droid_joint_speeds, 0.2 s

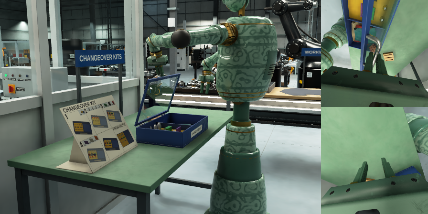R joints 85 53 -118 113 90 -60 6, 369 -226 191, 4 17 -98, -97 26 0, 40. L joints 66 78 -68 113 129 -96 -19, 369 342 346, -1 -31 -95, 98 16 -7, 10. Torso joints 519. Base. Camera -710 1940 504, 55 -82 -17, -83 -56 -1

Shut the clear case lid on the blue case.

[0.00, 0.01, 0.00, 0.00, 0.00, 0.00, 0.00, 0.63, -0.19, 0.34, -0.02, 0.54, -0.21, 0.35, 0.02, 0.93, 0.000, 0.000, 0.000, 0.00]
